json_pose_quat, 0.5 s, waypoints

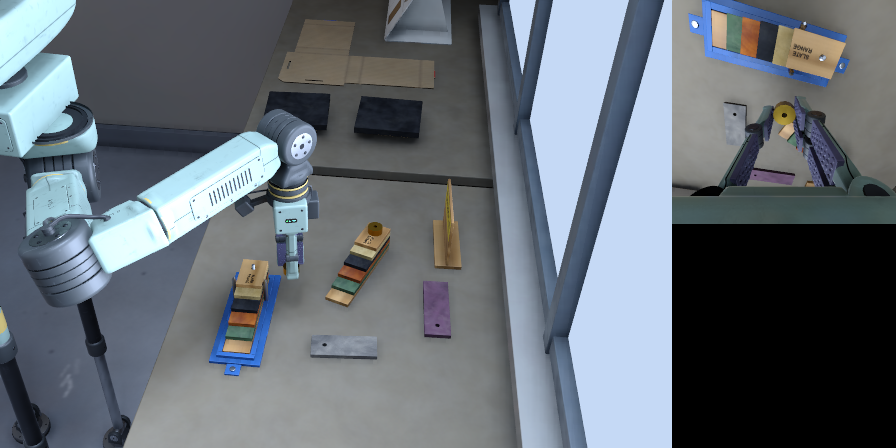R 634 -36 103, 1 -1 -100, -32 95 -1, 26. Base. Camera 885 -1007 971, -14 77 -62, 98 19 2
{"arm": {"position": [0.634, -0.036, 0.103], "rotation": [0.006, -0.161, 0.987, -0.004], "gripper": 0.026}, "base": [0.000, 0.000, 0.000]}

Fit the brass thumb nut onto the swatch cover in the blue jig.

{"arm": {"position": [0.559, -0.011, 0.092], "rotation": [-0.001, -0.393, 0.920, -0.002], "gripper": 0.017}}
